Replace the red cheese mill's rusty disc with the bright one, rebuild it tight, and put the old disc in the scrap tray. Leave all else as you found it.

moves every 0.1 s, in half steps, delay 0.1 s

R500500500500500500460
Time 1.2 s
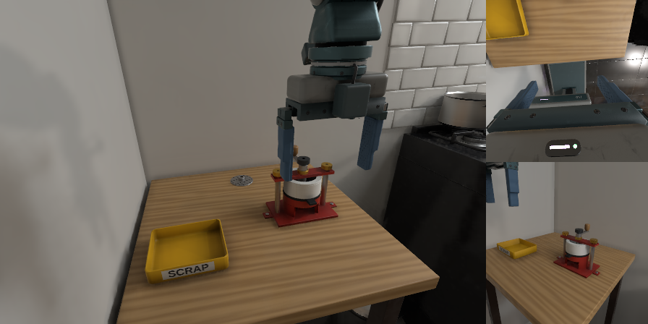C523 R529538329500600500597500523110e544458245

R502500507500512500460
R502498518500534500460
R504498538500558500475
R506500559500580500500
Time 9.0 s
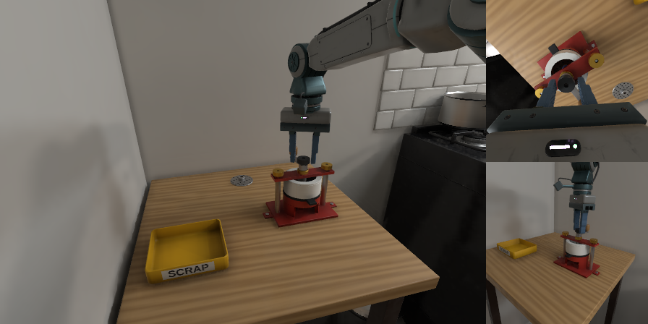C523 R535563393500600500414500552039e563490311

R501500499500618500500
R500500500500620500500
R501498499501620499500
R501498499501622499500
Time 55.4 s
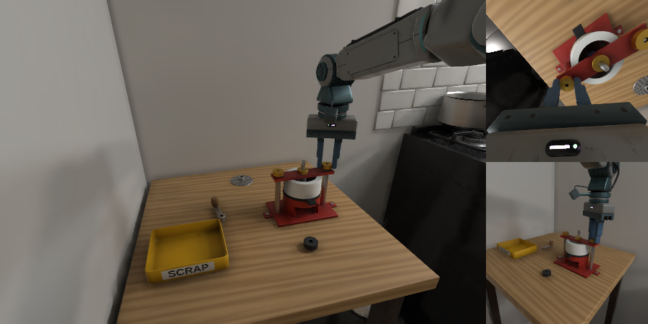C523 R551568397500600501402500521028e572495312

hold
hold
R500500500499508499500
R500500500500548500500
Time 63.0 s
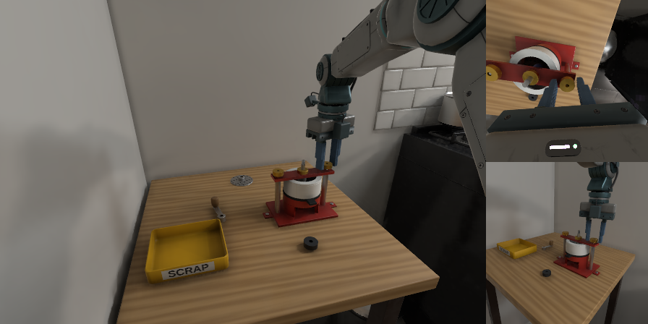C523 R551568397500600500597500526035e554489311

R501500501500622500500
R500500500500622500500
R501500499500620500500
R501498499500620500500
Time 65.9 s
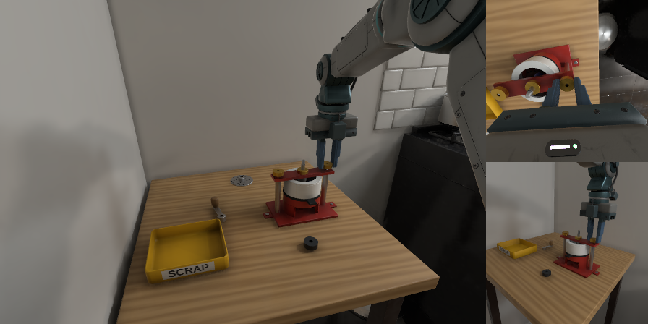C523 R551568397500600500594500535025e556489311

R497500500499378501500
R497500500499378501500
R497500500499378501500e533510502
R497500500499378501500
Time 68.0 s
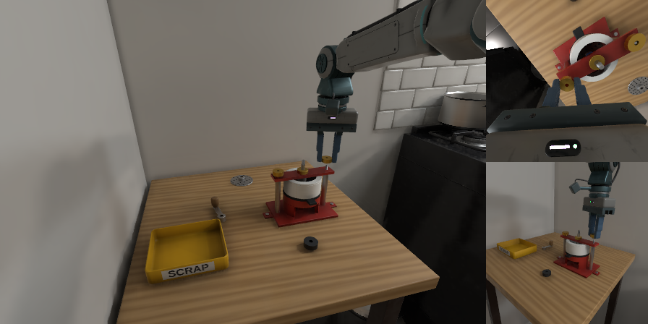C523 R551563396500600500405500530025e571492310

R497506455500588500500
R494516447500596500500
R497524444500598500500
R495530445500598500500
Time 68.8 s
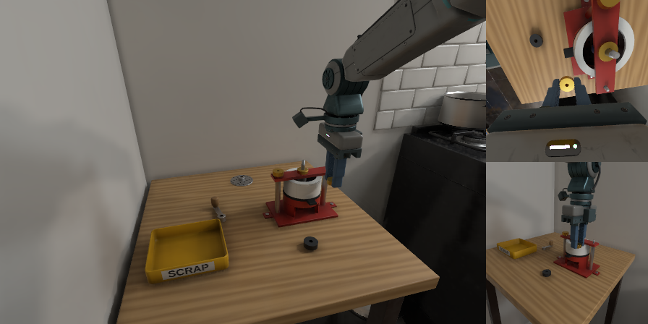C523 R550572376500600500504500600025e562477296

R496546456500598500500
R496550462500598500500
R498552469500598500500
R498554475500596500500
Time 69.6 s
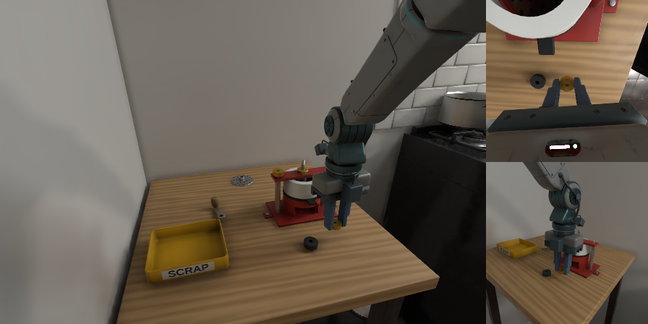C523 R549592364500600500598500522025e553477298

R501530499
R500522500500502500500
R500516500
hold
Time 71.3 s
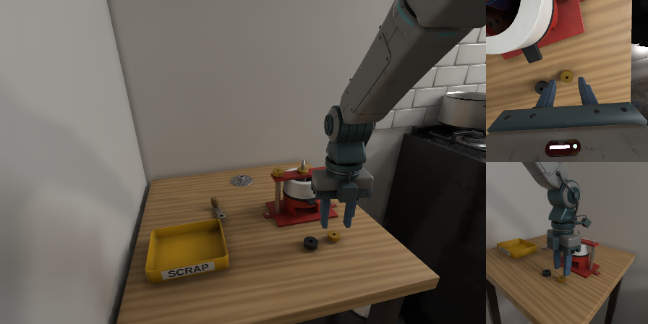C523 R548586365500600500599500489040e550474294

R483422517500598500500
R476424521500604500503
R466432529500604500500
R457440537500604500500
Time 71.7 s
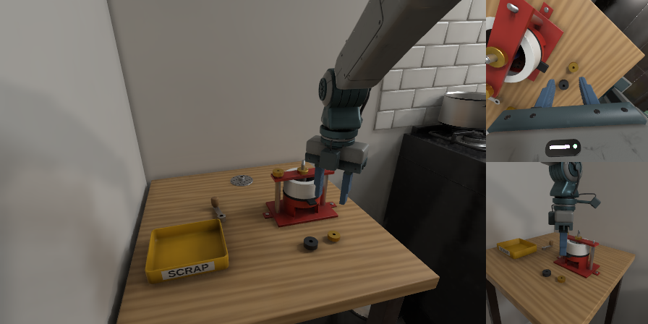C523 R542569370500600500561500421043e544471290

R452450543500604500500
R446462549500604500500
R442474550500604500500
R438486555500604500500
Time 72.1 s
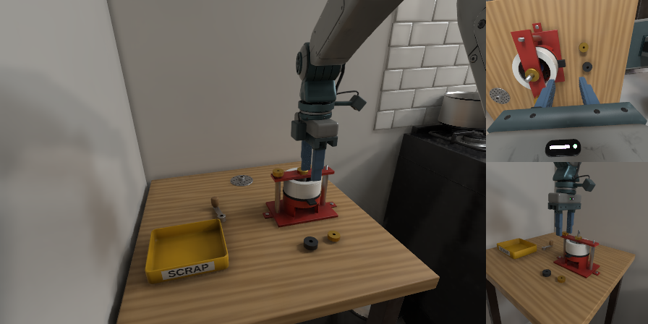C523 R532562378500600500501500400043e536474295

R439496553501606499500
R443506549501606499500
R455512538501594499500
R472516526501576501500
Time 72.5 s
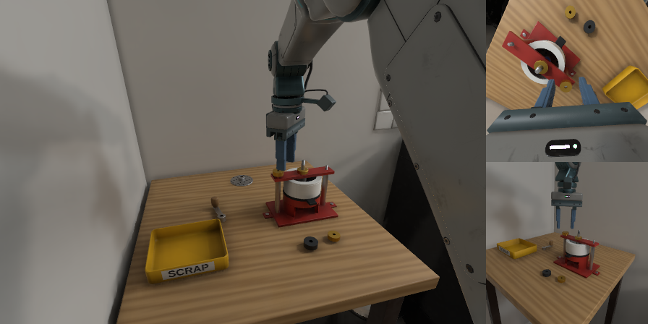C523 R521562388500600500435500424043e526482303

R485512514501550501500
R496506504501524501500
hold
hold
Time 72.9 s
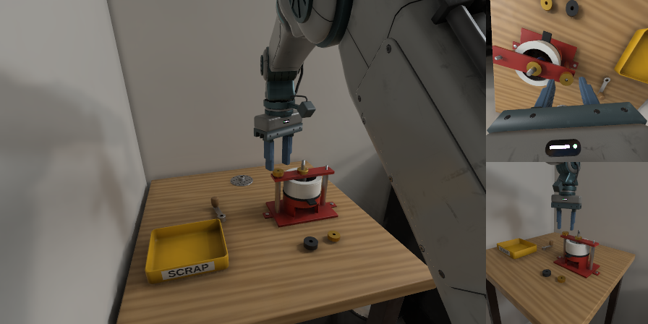C523 R519564389500600500419500441043e524484304

hold
R500512500
R500522500
R500526500
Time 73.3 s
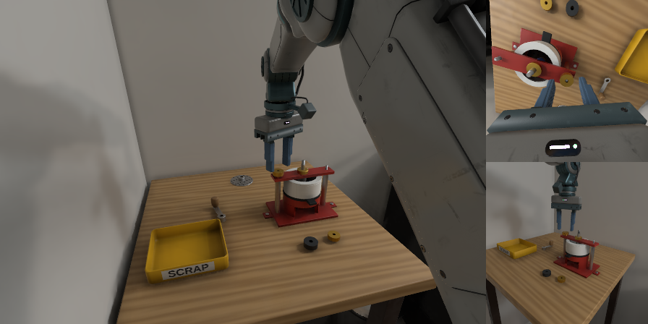C523 R519566389500600500419500441043e523484304

R500520500
R501512499
hold
hold
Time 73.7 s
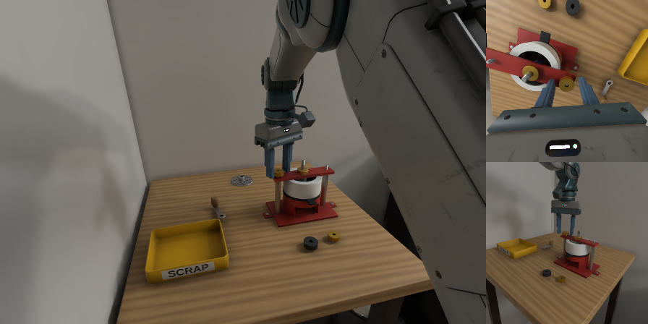C523 R519569389500600500419500441043e523485305

R500500500500500500474
hold
hold
hold
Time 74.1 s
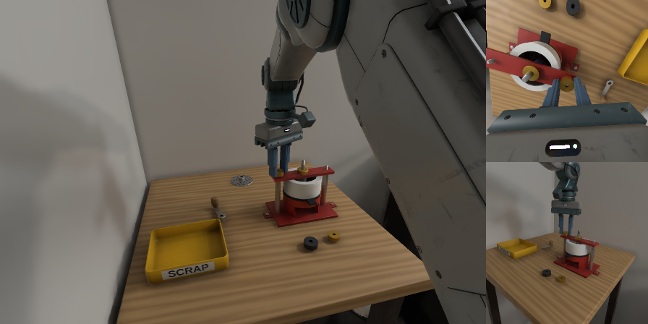C523 R519569389500600500419500441025e523485305

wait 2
R500500500500458500500
R500500500499414499500
R499500501499388499500
R499500501500382500500
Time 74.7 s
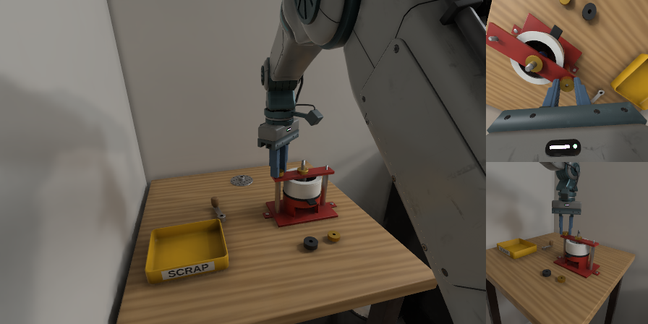C523 R519569389500600500456500410025e526484305

R499498501499378501500
R499498501499378501500e536498505
R499498501499378501500
R497498500499378501500
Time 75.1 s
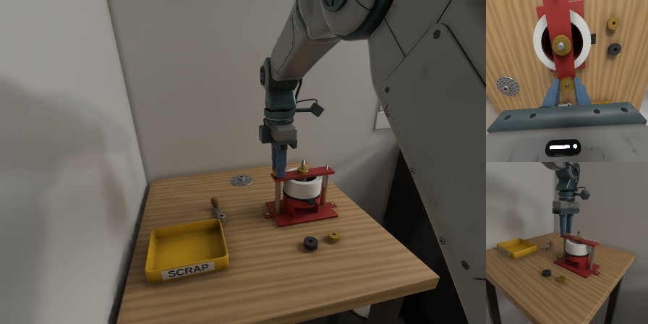C523 R519569390500600501540500408025e533484306

R497498500497380500500
R499498499497380500500
R499498499497378500500
R499498499499378501500
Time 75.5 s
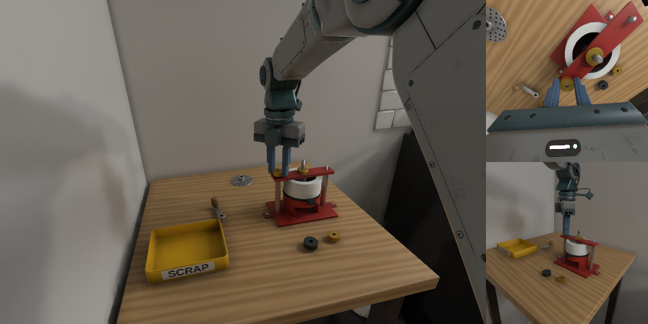C523 R519569390500600500595500470025e538484307

R499498499497378500500
R499500499497378500500
R499500499499380501500
R499500499499380501500
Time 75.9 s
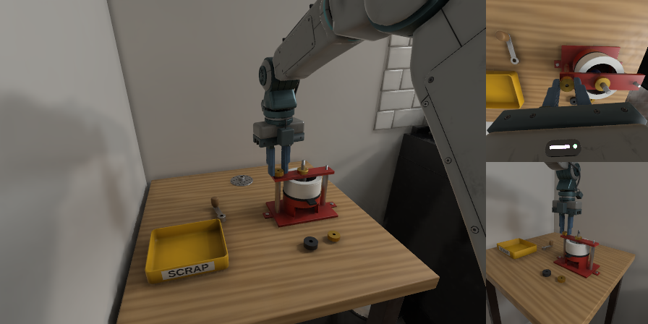C523 R519569390500600500585500552025e543485309

R499500499499378501500e536508508
R499500499499378501500
R499500499497378500500
R499500499497378500500
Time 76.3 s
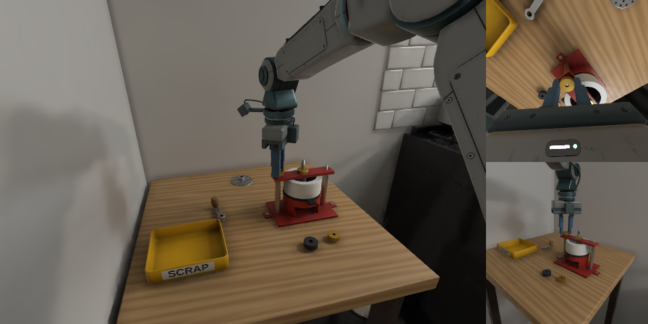C523 R519568389500600500516499599025e550486310

R499500499497380500500
R500500500499380501500
R500500500499378501500
R500500500497378500500
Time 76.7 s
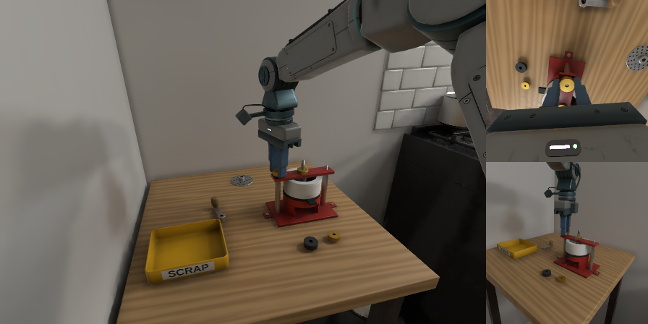C523 R519568389500600501436500577025e555489311

R500500500497384500500e532522512
R499500501499396501500
R499500501500432500500
R499500501500472500510
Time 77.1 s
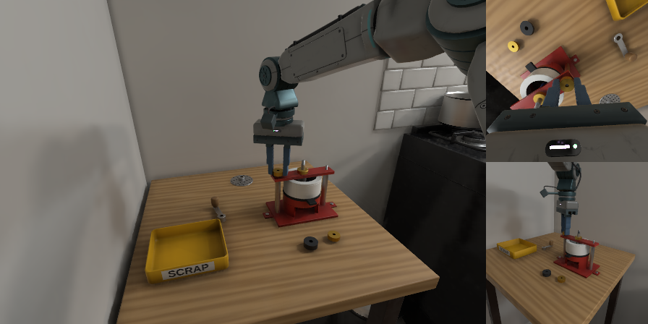C523 R519568389500600500402500517025e561492313

hold
hold
hold
R501500499500508500500
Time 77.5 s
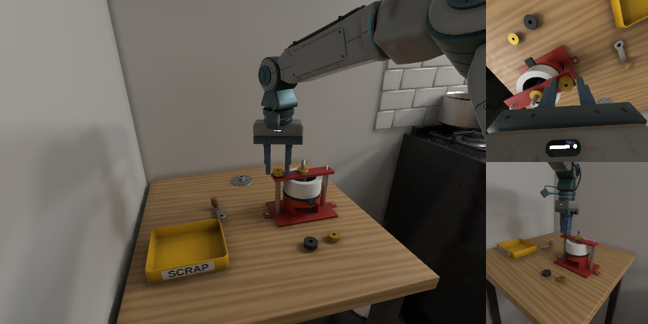C523 R519568389500600500401500515035e561492313

R500500500500548500500
R500500500500592500500
R499500499500616500500
R500500500501620499500
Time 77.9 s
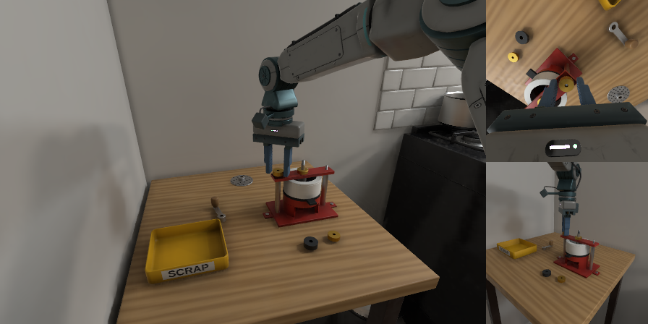C523 R519568389500600500422500563035e557490312

R500500500501620499500
R500500500501622499500
R500500500501622501500
R500498500500622500500
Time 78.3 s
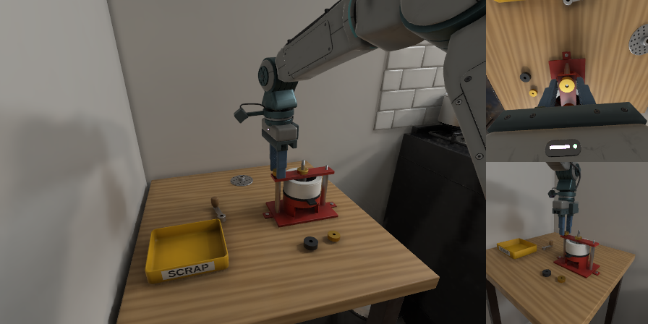C523 R519569389500600500508500600035e550487310

R500498500500620500500e478492494
R500500500500620500500
R503500500501622499500
R500498500501622499500
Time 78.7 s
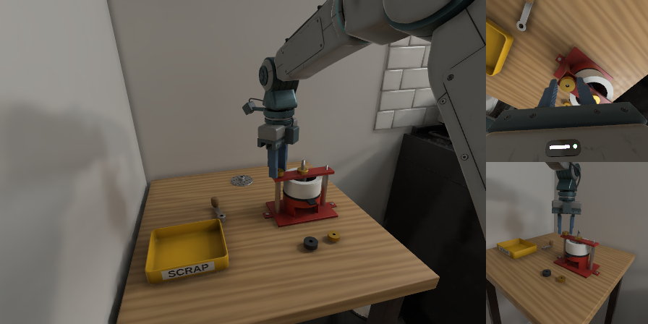C523 R519569389500600500574500568035e545485309

R500498500500622500500
R501500501500620500500
R501500501500620500500
R499500499501620499500
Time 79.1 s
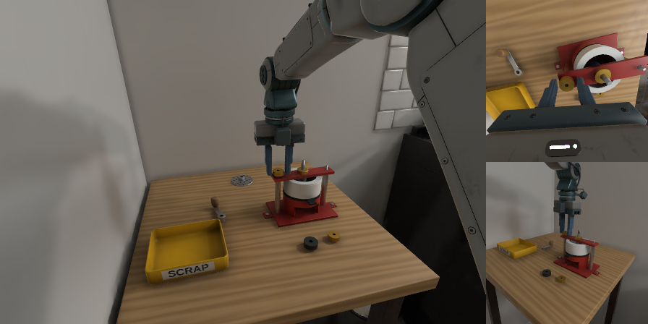C523 R519568390500600500599500489035e539484308

R500498500501622499500
R500498500500622500500
R500500500501622501500
R501502499501620499500
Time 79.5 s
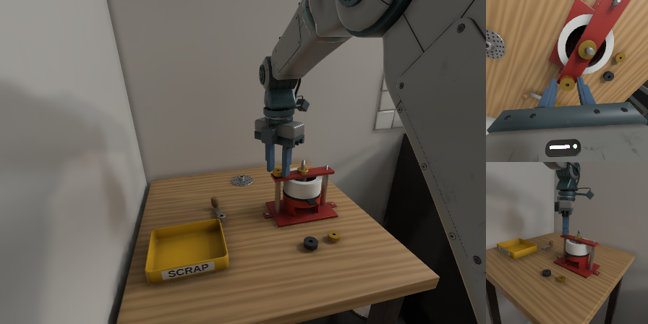C523 R519568390500600500556500417035e533484307

R501500499501620499500e480500496
R500500500500612500500
R503500500501574501500
R500500500500530500500
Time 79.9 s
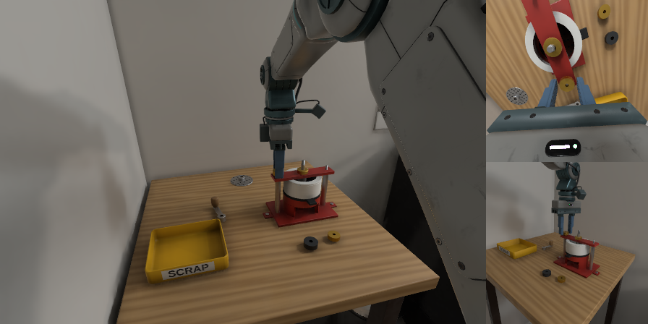C523 R519568389500600500487500401035e529484306

hold
hold
R500500500500498500482
hold
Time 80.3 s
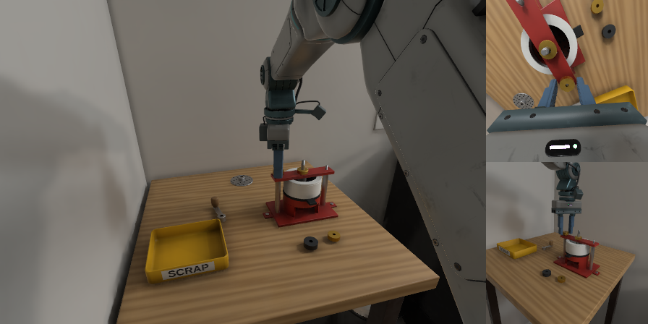C523 R519568389500600500484500401025e529484306

hold
hold
R500500500500492500500
R500500500500454500500
R500500500500410500500
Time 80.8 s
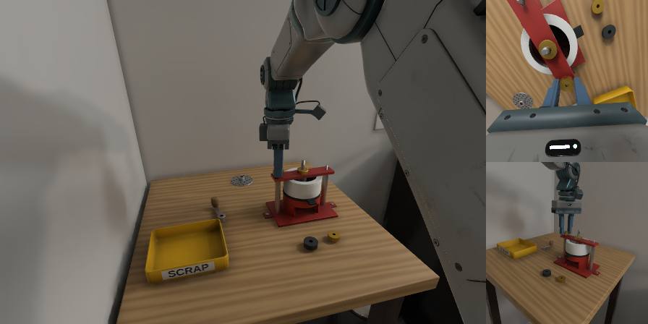C523 R519568389500600500489500401025e530484306

R500500500500384500500
R500500500500380500500
R500500500499380501500
R499500499499378501500
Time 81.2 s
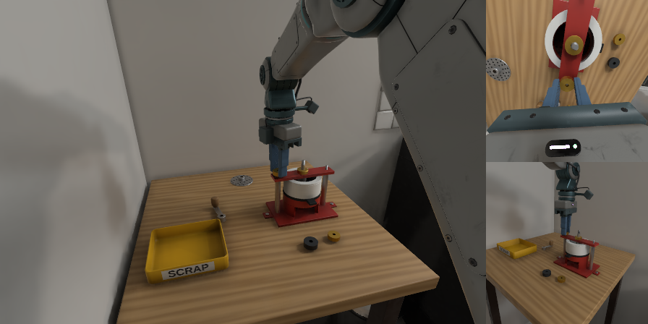C523 R519568389500600500564500423025e535484307

R499500499499378501500
R499500499497378500500
R499500499497378500500
R499500499497378500500
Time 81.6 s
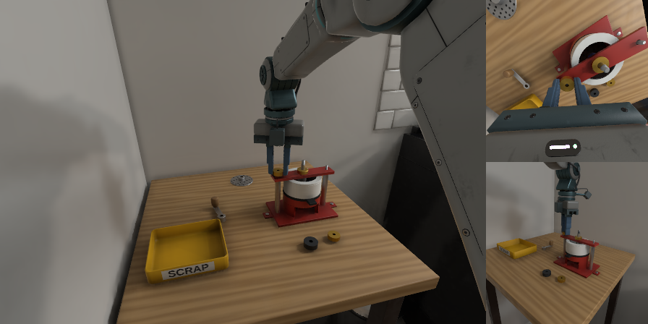C523 R519568390500600500600500498025e541484308

R499500499500380500500
R499500499499380501500
R499500499499378501500e535508509
R499500499499378501500
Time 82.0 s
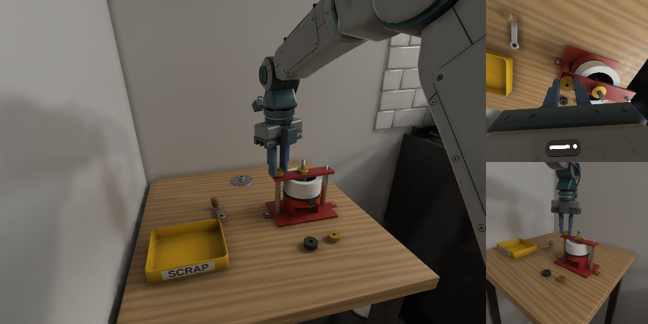C523 R519568389500600500567500574025e546485309

R499500499497378500500
R499500499497380500500
R499500499499380501500
R499500499499378501500
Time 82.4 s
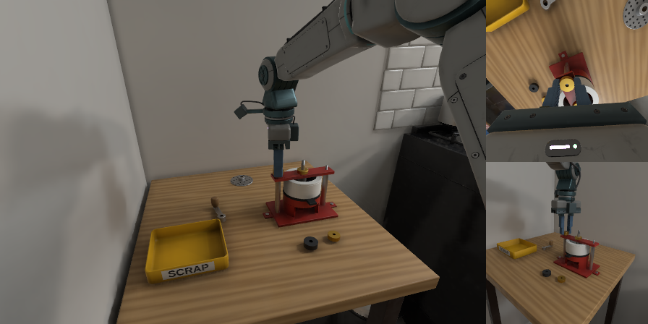C523 R519568389501600500488500599025e552487310

R500500500499378501500
R500500500497378500500
R500500500497380500500e533522514
R500500500497388500500
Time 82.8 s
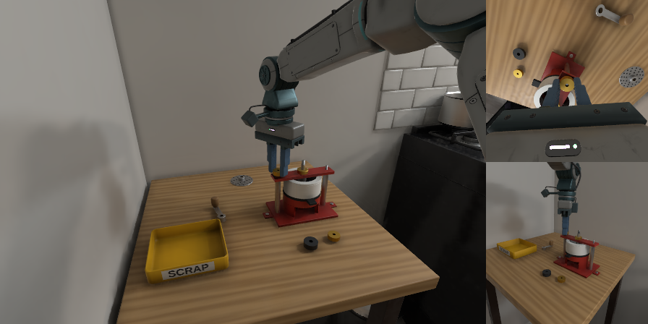C523 R519568389500600500417500555025e558490312

R499500501500428500500
R499500501500470500510
hold
hold
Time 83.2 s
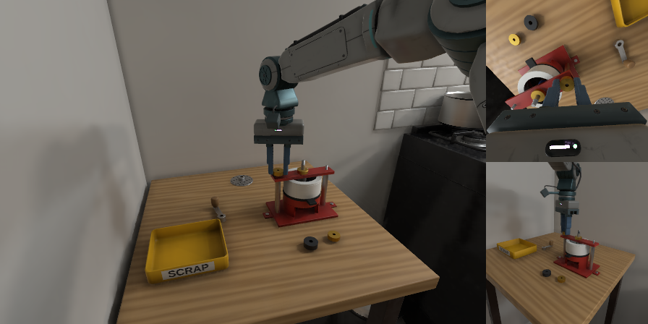C523 R519568389500600500401500515035e560492314

hold
R501500499500508500500
R501500499500548500500
R499500499500590500500
